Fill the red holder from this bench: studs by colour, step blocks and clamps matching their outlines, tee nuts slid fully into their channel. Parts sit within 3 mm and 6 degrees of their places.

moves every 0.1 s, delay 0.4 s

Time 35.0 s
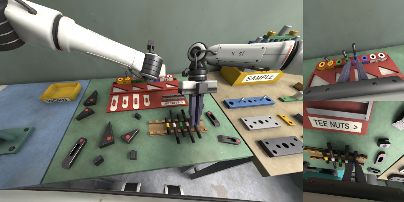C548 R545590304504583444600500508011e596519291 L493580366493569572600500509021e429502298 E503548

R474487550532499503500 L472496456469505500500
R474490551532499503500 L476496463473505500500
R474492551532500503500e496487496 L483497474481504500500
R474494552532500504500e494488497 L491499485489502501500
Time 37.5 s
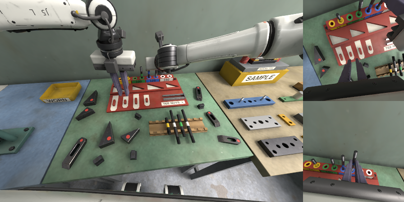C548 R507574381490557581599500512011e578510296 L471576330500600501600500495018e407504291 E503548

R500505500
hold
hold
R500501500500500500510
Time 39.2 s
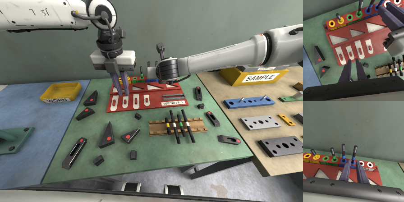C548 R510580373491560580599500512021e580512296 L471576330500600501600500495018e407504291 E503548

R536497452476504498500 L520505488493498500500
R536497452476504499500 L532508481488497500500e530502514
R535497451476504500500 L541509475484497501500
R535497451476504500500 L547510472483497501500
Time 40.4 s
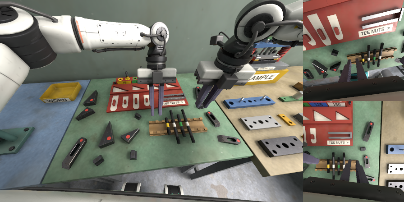C548 R552576313500600503600500496018e615503271 L511585307503587451600500507018e443518305 E503548

Le500500500
hold
hold
hold
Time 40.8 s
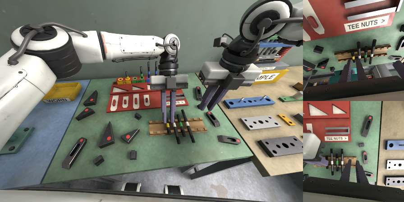C548 R553576312500600500600500496018e616504270 L518587302504582443600500508018e450522305 E503548

L500506500
L500511500500501500500
L500513500
L500511500
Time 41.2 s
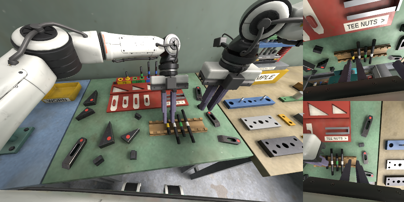C548 R553576312500600500600500496018e615504270 L518587302505582443600500508018e450522305 E503548

L500508500
L500504500
L500502501
hold
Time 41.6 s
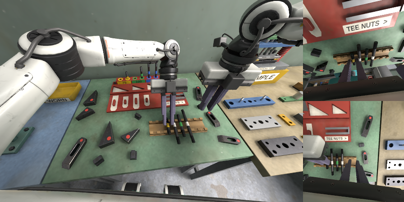C548 R553576312500600500600500496018e615504270 L518592302504582443600500507018e450525306 E503548

L500500500500500500482
L500500500
hold
L500501500
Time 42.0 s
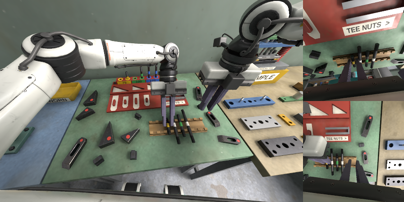C548 R553576312500600500600500496018e615504270 L518593303504582443600500507018e450525306 E503548

hold
hold
hold
hold
L500493500
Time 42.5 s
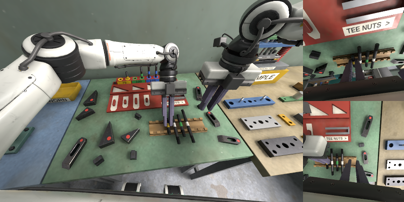C548 R553576312500600500600500496018e615504270 L518593303504582443600500507011e450526306 E503548

L498484502501500500500
L490473510507500500500
L480469520514499501500e478464494
L471474530521499501500
R499500500499500500500 L465482537525500502500
R492503498495499500500 L463488540527499503500
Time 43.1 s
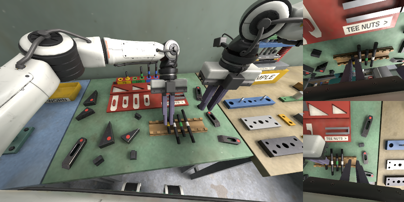C548 R553576312500600500600500496018e615504270 L518590303504582443600500507011e450524305 E503548

R483506494490498500500 L462492541527499503500
R470511489482496500500 L461495541527499503500e466476483
R459516485475494500500 L461496541528499503500
R454518484472494500500 L461496542529499503500
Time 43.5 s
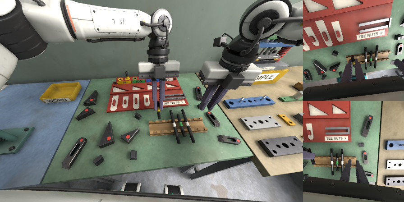C548 R553576312500600499600500496018e615504271 L506579315503595470600499508011e437508302 E503548

R456518485472495500500e444526539 L462497542528500503500
R467513488479496500500 L462497541528500503500
R479508492487497500500 L462496541528499503500
R490503496 L464496541527499503500
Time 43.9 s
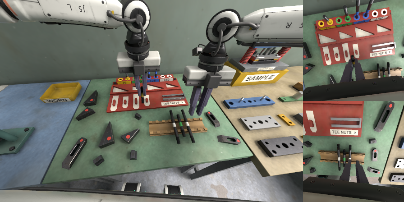C548 R538582306502595468600499503018e596509289 L487576335498598518599500510011e418497292 E503548

R498501499499500500500 L465498542525499503500
L469500541523500503500e480522501
R500501501 L473502538520500502500e483526504
L480503529513499501500e491519504
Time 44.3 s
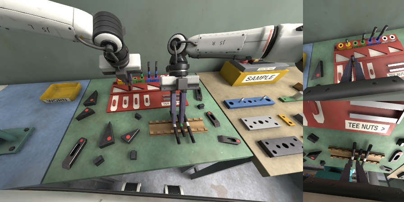C548 R526587302505582444600500508018e582516296 L472575351494585552599500511011e410495288 E503548

L490503520507499501500
L497502511
hold
hold
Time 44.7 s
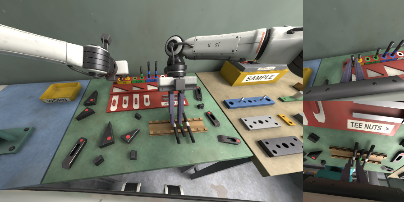C548 R525587301505582443600500508018e581517297 L457575370491561579599500512011e401504287 E503548

hold
L500500500
hold
R501505500 L500502500
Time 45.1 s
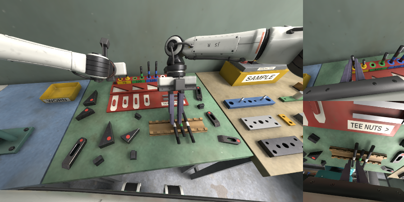C548 R525587301505582443600500508018e581517297 L455576374490557581599500512011e401506289 E503548

R501511500 L499504501
R500514500 L499507501
R500512500 L500509500e497511503
R500508500 L500513500e496518505
R500505500500500500482 L500518500
R500503501 L500514501
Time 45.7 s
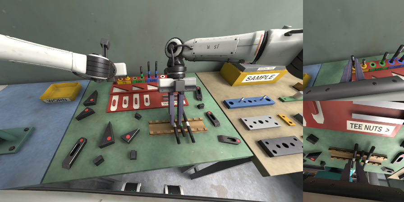C548 R525590301505582443600500508018e581519297 L455577374490557581599500512011e401507289 E503548

L500509500
hold
L500502501
hold
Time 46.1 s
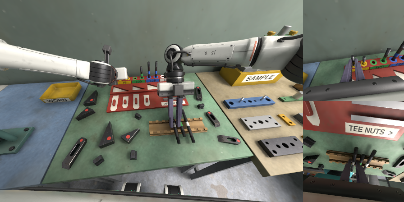C548 R525594301505582443600500508018e581520297 L455583374490557581599500512011e400513291 E503548

hold
R499500500
hold
hold
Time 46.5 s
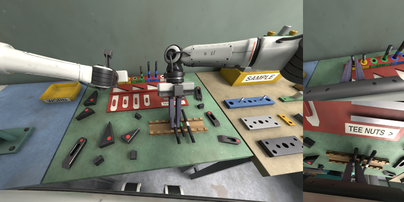C548 R525594302505582443600500508011e581521298 L455585374490557581599500512011e400513292 E503548

hold
L500501501500500500510
hold
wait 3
L499500499
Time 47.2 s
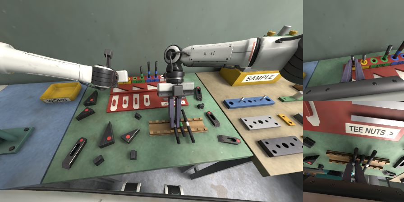C548 R525594302505582443600500508011e581521298 L455585374490557581599500512011e401513292 E503548

R500496500 L500499494
R500488500 L502499486499500500500
R500477507505500500500e501482496 L507497474495500499500
R499467520512500501500e502471492 L513494459488500498500
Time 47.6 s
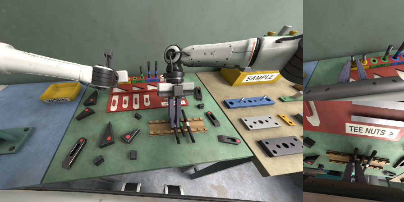C548 R525594302505582443600500508011e581521298 L455585374490557581599500512021e401513292 E503548

R497465533520500502500 L517490449482500498497
R496472544526500502500 L520489444477500498500
R496480550530499502500 L522489444474500498500
R496485552531499502500e508477486 L522488447474500497500
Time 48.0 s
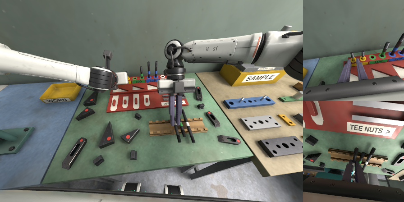C548 R525589303505584445600500508011e581517296 L456585368490560579599500512021e399512290 E503548

R496487553532499503500e509480487 L519489456478500497500
R496489553533499503500e510485488 L514492469484501498500
R496491554533499503500e510490490 L509495483490500499500
R496491554532499504500e508493493 L503499493495500499500
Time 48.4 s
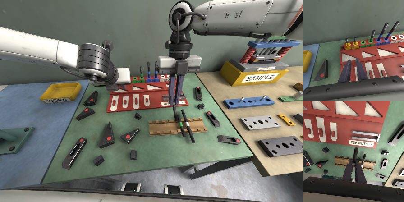C548 R523576324502599485600500509011e584502290 L466579342493585553599500512018e401501286 E503548

R496492554532499504500 L501500499
R495492555532500503500
R495495553529500503500
R495498551526499503500
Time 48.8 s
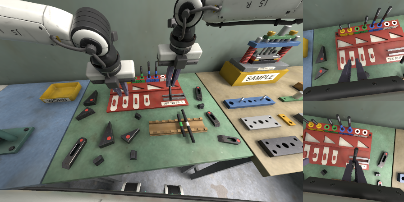C548 R521571347497594534599500510011e588497286 L471576330496594535599500512018e403499286 E503548

R496500542520499503500
R497503529511499502500
R499504517505500500500
R500503507502500500500
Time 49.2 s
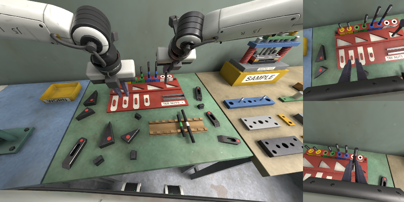C548 R519568368493573568599500511011e587498287 L471576330496594534599500512018e403500286 E503548

hold
hold
hold
R500501500
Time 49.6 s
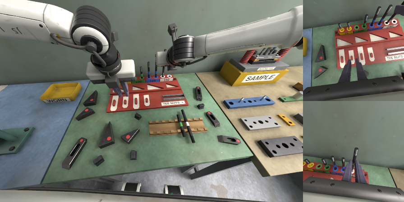C548 R518568382490558581599500512011e585504291 L471576330496594534599500512018e403500286 E503548

R500503500
R500506500
R500509500
R500513500
R500516500
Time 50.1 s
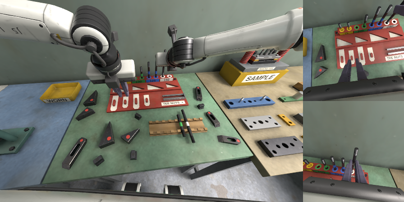C548 R518569382490557581599500512011e585505291 L471576330496594534599500512018e403500286 E503548

R500514500
R500510500
hold
hold
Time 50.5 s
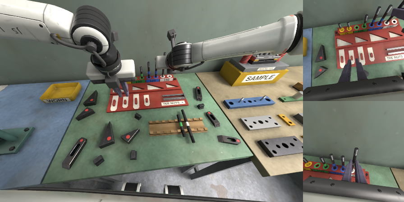C548 R518574382490558581599500512011e585508293 L471576330496594534599499512018e403500286 E503548

R500501499500500500510
hold
hold
hold
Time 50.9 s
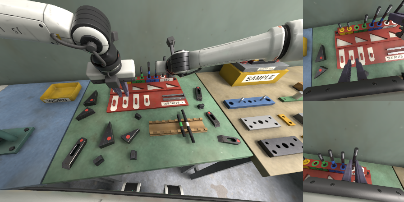C548 R518577382490557581599500512011e585509293 L471576330496594534599499512018e403500286 E503548

R500500499
R502500492
R504499483499501500500
R511497469495501499500e513484488
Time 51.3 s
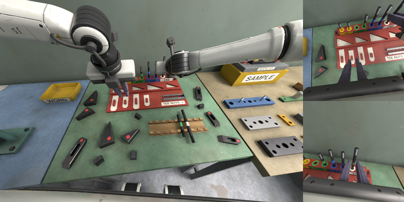C548 R518577382490557581599500512021e585509293 L471576330496594534599499512018e403500286 E503548

R520495457490502499497 L501500499
R527493452484503499500 L506501497498500500500
R532492451480503498500 L515502493494500500500
R535491451478503498500 L528505487489500499500e525499514
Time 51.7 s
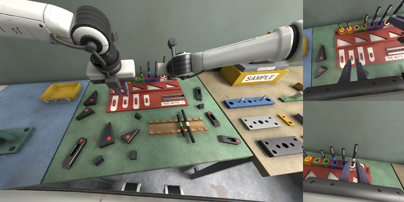C548 R520577374491560580599500511021e588506291 L471576330496594534599499512018e403500286 E503548

R537491451478504498500 L540508481484501498500e535501518
R537491450477504499500 L547509478481501498500
R537491450476504499500 L550510477480501498500
R537490451476504499500 L551510476480501498500
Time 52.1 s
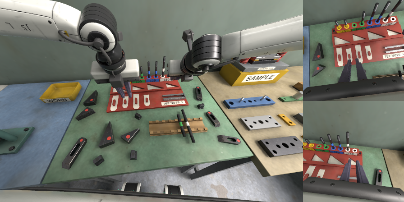C548 R534573353496579562600500507018e600497279 L478577327497597525599500512018e409500290 E503548

R536490451477504500500 L551510476480501498500
R535491452478504500500e519503480 L551509476480501497500
R533491456479503500500e515503482 L551509476480501497500
R524493468484502500500e511504488 L548509478481501498500
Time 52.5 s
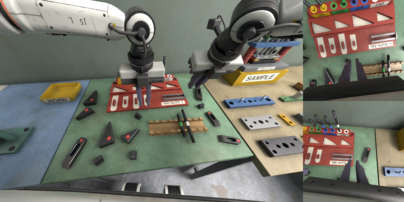C548 R548570334499593536600500502018e609495271 L497581318500600499599500511018e423502297 E503548

R515496480490502500500e506503494 L543508480483500498500
R507498490495501500500 L532506486488500498500
L519504492493500499500
R500500500 L509502496497500499500
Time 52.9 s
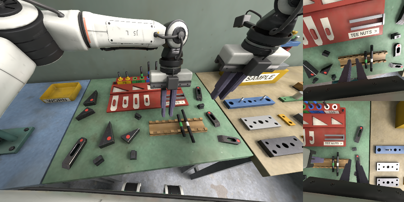C548 R563565314500600505600500497018e619498260 L522585307502594465600501508018e450516304 E503548

hold
hold
hold
hold
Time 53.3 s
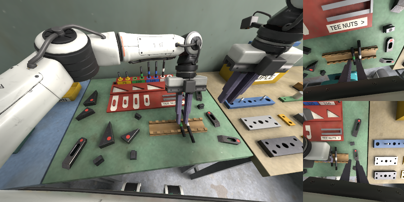C548 R565565311500600500600500496018e620499259 L532588302504588453600500508018e461523303 E503548

hold
hold
L499500501
hold
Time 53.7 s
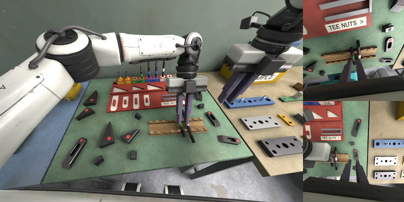C548 R565565311500600500600500496018e620499260 L532588302504588453600500508018e461523303 E503548

hold
hold
hold
L500505500
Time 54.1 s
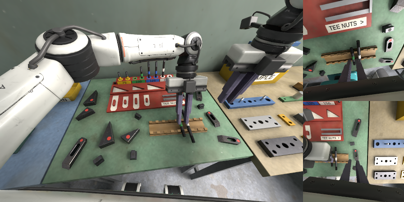C548 R565565311500600500600500496018e620499260 L532588302504588453600500508018e460523303 E503548

L501510500500499500500
L501512500
L500511500
L500508500
L500505500500500500482
L500503500
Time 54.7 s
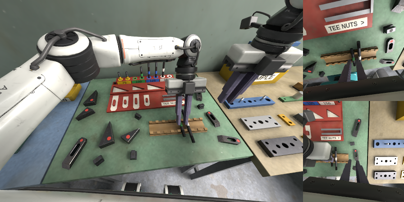C548 R565565311500600500600500496018e620499260 L532590302504588453600500509018e460525304 E503548

hold
hold
hold
hold
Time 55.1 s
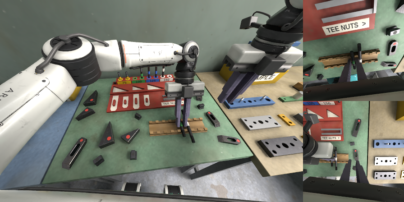C548 R565565311500600500600500496018e620499260 L532594302504588453600500509018e460526304 E503548

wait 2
L500491501
L498480503502500500500
L489470514509499501500
L478466527518498502500e477459496
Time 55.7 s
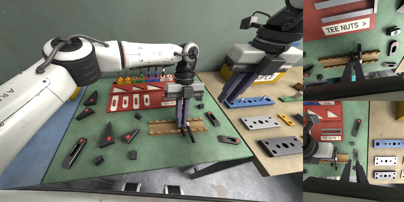C548 R565565311500600500600500496018e620499260 L532594302504588453600500509011e460526304 E503548

L470472538525497503500e470455493
R499500499499500500500 L465481545528496504500e467460490
R496504499496500500500 L463488548530496504500
R490509497493499500500 L462491548531496505500
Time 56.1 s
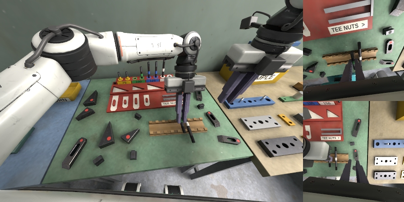C548 R565565311500600500600500496018e620499260 L528584307504593462599500510011e455515303 E503548

R480517494487497500500 L462493549531496506500
R472523491482496500500 L462495549531496506500
R467528490478495500500 L462496550531496506500
R464529489477495500500e459514544 L463495549531496507500
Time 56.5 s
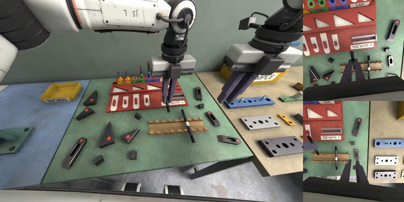C548 R564566311500600496600500496018e618498263 L513576326499600506599500516011e441500298 E503548

R466528489478496500500e457518541 L463495549530496507500
R470525490481496500500 L464496549529496507500
R478519493486497500500 L467498547526497507500e504509507
R487511496491498500500 L472501543522497506500e498525515
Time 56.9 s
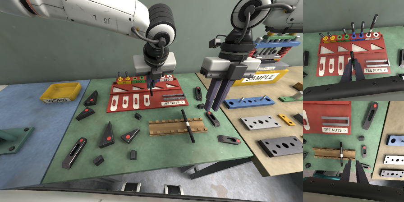C548 R553575307501596472600499502018e608501276 L498574345490589545598500521011e435494294 E503548

R494505498 L480503534515498504500e493529516
L487504523508499503500e495521510
L494502512
L498501503501499500500
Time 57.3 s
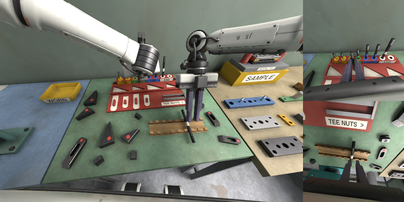C548 R540586303504584446600500508018e591509291 L482573366479560577596500527011e436493294 E503548

L500500500
L501500500500500500500
R500501500
R500506500 L500501500
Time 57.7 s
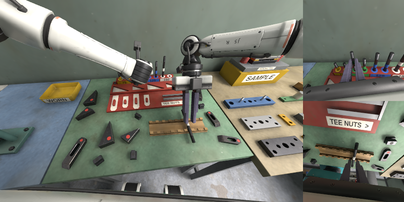C548 R539587303505582443600500509018e589511292 L476574377475547584596500528011e433502299 E503548

R500511501 L500503500
R500513501 L500506501
R499512500 L500509501
R499508500 L501513500
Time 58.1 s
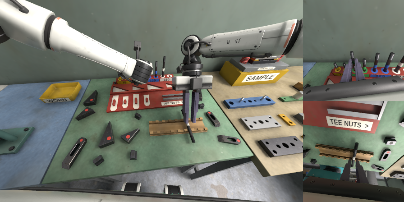C548 R539587303505582443600500509018e589511292 L476574377475547584596500529011e433502299 E503548

R500505500500501499482 L500519500
R501504501 L499520502
R500502500500500500500 L500510501
L500503501501500500500
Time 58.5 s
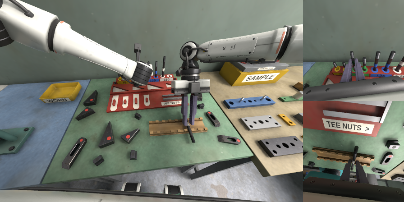C548 R539593303505582443600500509018e588514294 L476576378474547585596500529011e435504300 E503548

hold
hold
hold
hold
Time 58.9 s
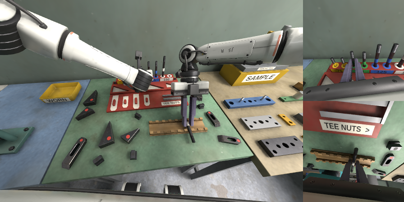C548 R539594303505582443600500508018e588515294 L476583378474547584596500529011e435507301 E503548

L500500501500500500510
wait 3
L501500496
L502500488500499500500
L499500477498493499500
